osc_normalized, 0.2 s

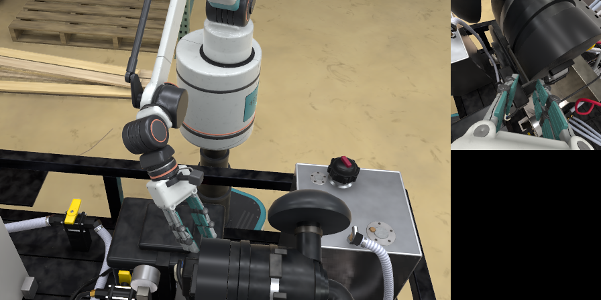R 269 -723 1171, 57 -21 -80, -35 -94 0, 40. Camera 528 -1264 2039, -25 66 -71, 92 40 5

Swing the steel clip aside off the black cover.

[-0.002, -0.003, 0.001, 0.000, 0.000, 0.000, 0.93]
